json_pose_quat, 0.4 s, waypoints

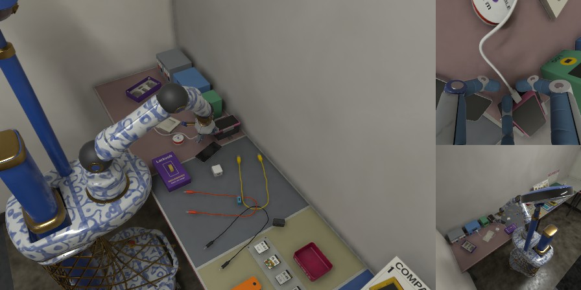R 555 150 36, 17 36 -92, 83 45 33, 23, tips 0 -23 133, 20 11 133, -13 5 129. Base. Camera 18 -869 1180, 35 59 -73, 86 -51 0
{"arm": {"position": [0.555, 0.150, 0.036], "rotation": [0.017, -0.482, -0.853, -0.201], "gripper": 0.023, "thumb": [0.000, -0.023, 0.133], "index": [0.020, 0.011, 0.133], "middle": [-0.013, 0.005, 0.129]}, "base": [0.000, 0.000, 0.000]}

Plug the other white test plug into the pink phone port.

{"arm": {"position": [0.534, 0.137, 0.092], "rotation": [0.007, -0.466, -0.864, -0.192], "gripper": 0.033, "thumb": [0.000, -0.023, 0.132], "index": [0.020, 0.012, 0.132], "middle": [-0.022, 0.014, 0.133]}}
